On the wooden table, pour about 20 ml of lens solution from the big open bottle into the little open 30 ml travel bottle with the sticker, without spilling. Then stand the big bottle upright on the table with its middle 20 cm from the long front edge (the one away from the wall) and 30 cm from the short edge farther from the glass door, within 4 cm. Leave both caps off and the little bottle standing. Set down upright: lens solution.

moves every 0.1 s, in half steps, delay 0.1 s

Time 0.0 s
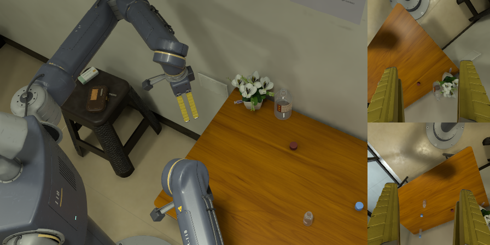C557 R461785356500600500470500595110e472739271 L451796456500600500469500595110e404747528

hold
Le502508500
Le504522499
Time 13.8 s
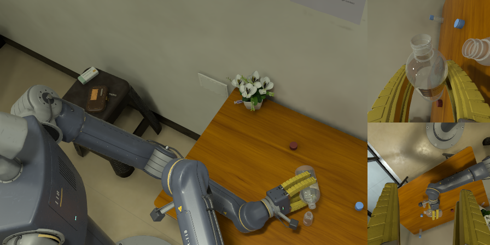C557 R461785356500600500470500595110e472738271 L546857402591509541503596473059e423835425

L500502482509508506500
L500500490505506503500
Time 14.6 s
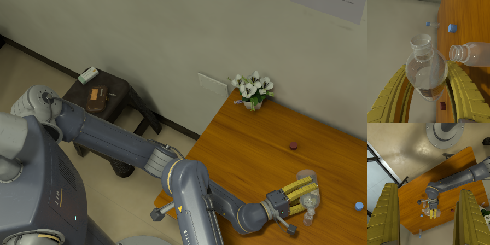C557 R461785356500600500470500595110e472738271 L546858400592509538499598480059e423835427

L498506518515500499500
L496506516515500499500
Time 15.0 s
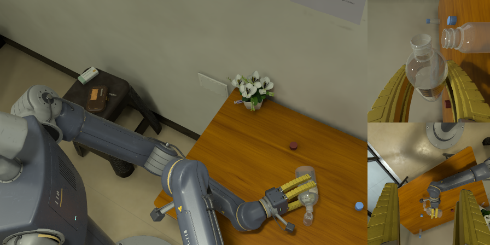C557 R461784356500600500470500595110e472738271 L545859404592504539500600490059e423835429

L500502502510500500500
L500498500508500500500
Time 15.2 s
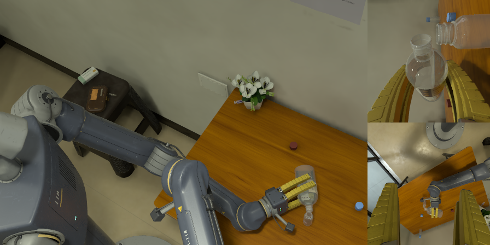C557 R461785356500600500470500595110e472738271 L545859404592502540500600494059e423835428

L500498500506500499500
L500496500504500501500
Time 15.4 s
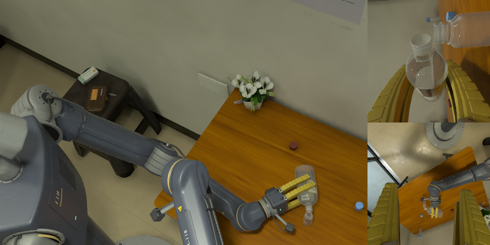C557 R461785356500600500470500595110e472738271 L545859404592501540500600497059e423835428

L500496500506500501500
L502494500506500499500
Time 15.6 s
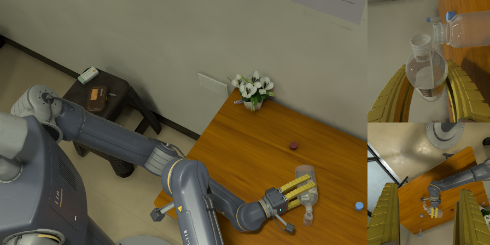C557 R461784356500600500470500595110e472738271 L545859404592501540500600498059e423835429

L500496500506500499500
L500496500504500499500
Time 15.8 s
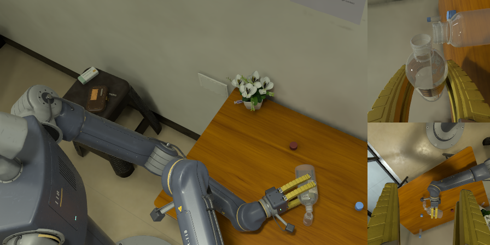C557 R461785356500600500470500595110e472738271 L545858404592500540500600501059e423835429

L500496500504500499500
hold
